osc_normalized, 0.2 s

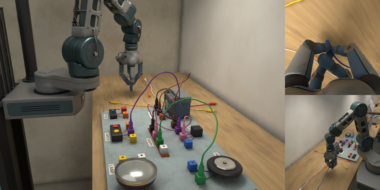R 393 136 922, -1 10 -100, -4 99 10, 0, tips 0 -19 157, 10 0 157, 0 -23 109, -10 0 157. Base. Camera 250 -1026 1247, 16 93 -32, 99 -17 1

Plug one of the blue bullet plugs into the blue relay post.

[0.000, 0.000, 0.000, 0.000, 0.000, 0.000, 1.00, 0.000, -0.007, -0.001, 0.000, 0.000, 0.000, 0.000, 0.000, 0.000, 0.000, 0.000, 0.000, 0.000, 0.000, 0.000]
